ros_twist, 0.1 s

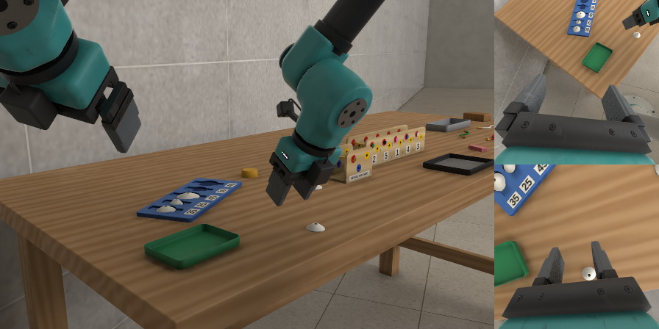R 621 -47 57, 52 5 -85, 8 -100 0, 48. L 506 299 219, 64 -42 -64, -68 -69 -24, 94. Camera 2 397 282, 84 -49 -23, -51 -86 -1

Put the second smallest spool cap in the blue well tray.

right_twist: {linear: {x: -0.082, y: -0.038, z: -0.048}, angular: {x: 0.00, y: 0.00, z: 0.00}}
right_gripper: {position: 0.048}
left_twist: {linear: {x: 0.000, y: 0.000, z: 0.000}, angular: {x: 0.00, y: 0.00, z: 0.00}}
left_gripper: {position: 0.094}
